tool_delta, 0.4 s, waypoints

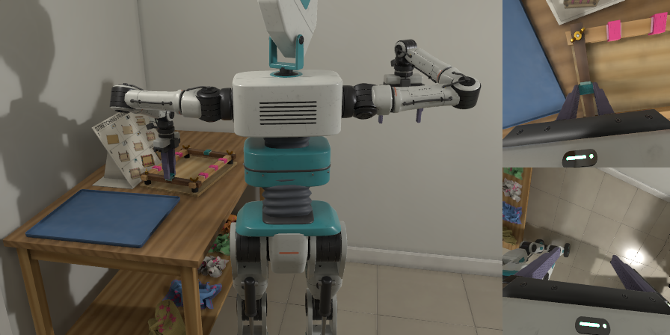R 536 546 1788, 0 100 0, 100 0 -2, 128. L -357 789 1899, -1 100 1, 39 0 92, 33. Base. Camera 1623, -1 38 93, 100 3 0

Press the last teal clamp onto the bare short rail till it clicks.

R500500500 L500500517500500500491
